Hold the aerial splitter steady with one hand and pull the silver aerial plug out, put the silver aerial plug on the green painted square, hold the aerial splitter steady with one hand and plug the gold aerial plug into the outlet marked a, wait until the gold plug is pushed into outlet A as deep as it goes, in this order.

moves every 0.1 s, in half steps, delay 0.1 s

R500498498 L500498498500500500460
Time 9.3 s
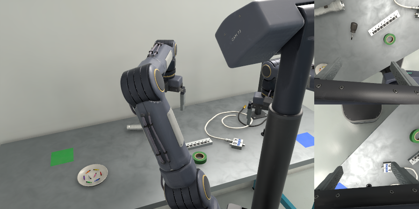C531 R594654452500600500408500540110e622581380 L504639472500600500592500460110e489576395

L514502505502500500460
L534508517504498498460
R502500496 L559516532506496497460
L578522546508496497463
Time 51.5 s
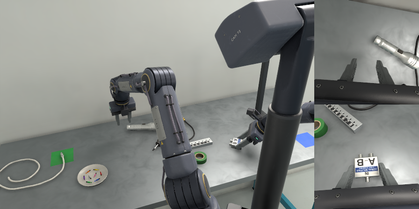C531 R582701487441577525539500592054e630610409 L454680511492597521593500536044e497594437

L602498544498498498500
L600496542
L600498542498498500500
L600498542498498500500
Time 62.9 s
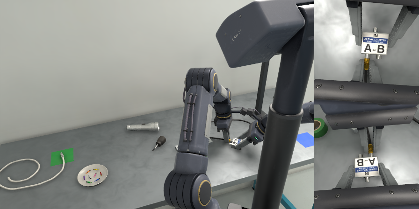C531 R582701487441576525539500592054e630610409 L572702494516598493460500409012e532599442

hold
hold
R500496498
hold
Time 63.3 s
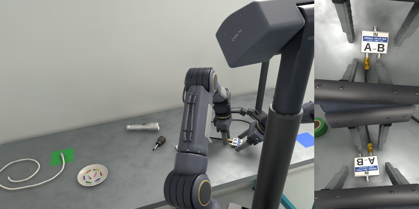C531 R582701487441577525539500592084e630610409 L571702494516598493460500409040e532599442

R500494498 L500494498
R507480495 L498478500
R515462491 L496458500
R525440486 L494434501
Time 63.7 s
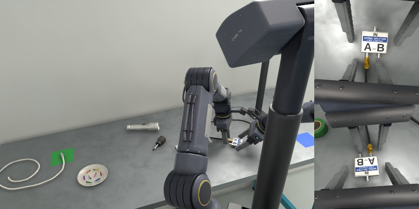C531 R583699486441577525539500592084e630609408 L571701495516598493460500409040e531598441

R532428485 L492420501e490474477
R532424485 L490416501e490476475
R532426485 L492420501e490480479
R523444488 L492438501
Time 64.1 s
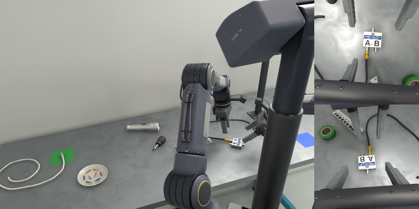C531 R590683483441576525539500592084e632599399 L569683495516598494460501409040e527591435

R515462493 L496458500
R506482497 L498480500
R502494496 L500492498
hold
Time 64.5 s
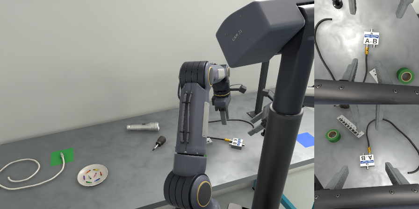C531 R592676482441577525539500592084e633597397 L568675496516598493460501409040e526590433

R500498498
hold
hold
hold
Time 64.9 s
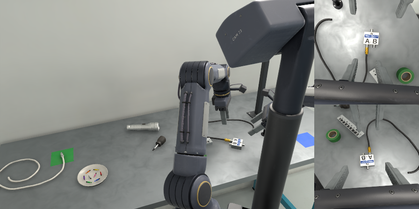C531 R593676482441577525539500592084e633597397 L569675496516598493460500409040e527590433

hold
hold
hold
hold
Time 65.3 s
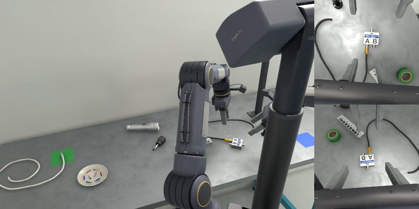C531 R593676482441577525539500592084e633597397 L569675496516598493460500409040e526590433

hold
hold
hold
hold
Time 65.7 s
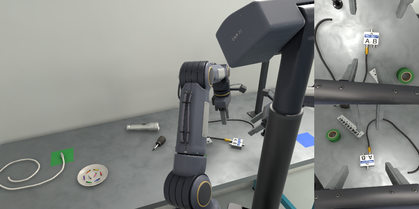C531 R593676482441577525539500592084e633597397 L569675496516598493460500409040e526590433

hold
hold
hold
hold
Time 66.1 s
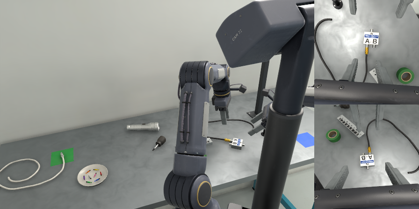C531 R593676482441577525539500592084e633597397 L569675496516598493460500409040e526590433

done
